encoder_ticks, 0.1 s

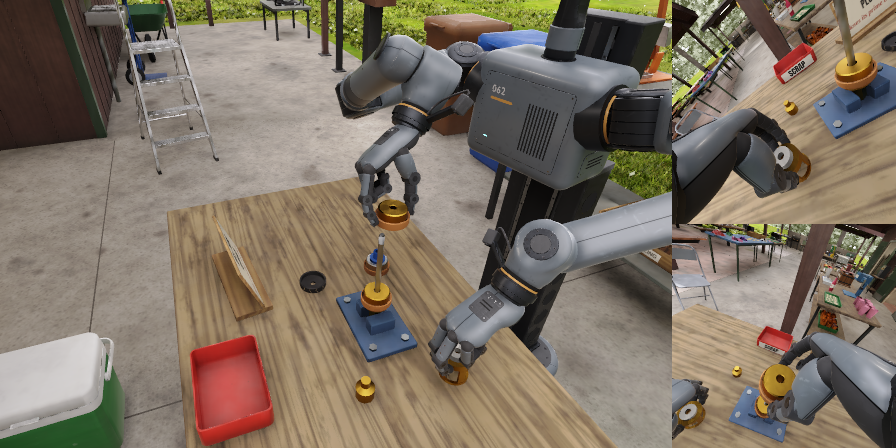R joints 76 28 -41 92 -134 97 -97, 568 95 250, 4 34 -94, 96 -26 -6, 32, tips 14 12 124, 26 77 125, 6 45 63, -14 43 57. L joints 97 91 -123 127 42 -36 78, 548 269 66, -1 0 -100, -100 8 1, 38, tips 16 -20 123, 26 -75 125, 6 -74 124, -14 -42 56. Torso joints 602. Base. Camera 947 520 625, -45 -68 -58, -84 54 1
2909,2367,1581,3092,525,3147,950,32,14,12,124,26,77,125,6,45,63,-14,43,57,3155,3088,650,3494,2526,1639,2933,38,16,-20,123,26,-75,125,6,-74,124,-14,-42,56,602,0,0,2048

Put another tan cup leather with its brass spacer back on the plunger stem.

2912,2363,1579,3066,515,3134,942,17,22,42,118,24,48,117,6,45,64,-13,43,56,3154,3089,650,3497,2522,1638,2934,23,19,-46,116,27,-64,123,5,-60,120,-14,-42,56,603,0,0,2048
